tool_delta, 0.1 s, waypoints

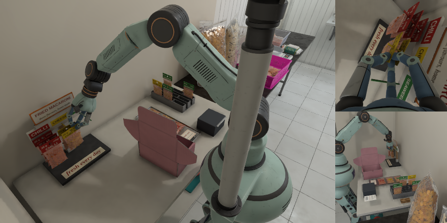R -374 619 679, -46 85 -27, -76 -22 61, 0, tips 0 -9 146, 6 4 146, -6 4 146. Base. Camera 837, 1 62 78, 100 -1 0

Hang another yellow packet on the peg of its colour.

R496520505500497502500t500508496i490493494m509492494 B500500500
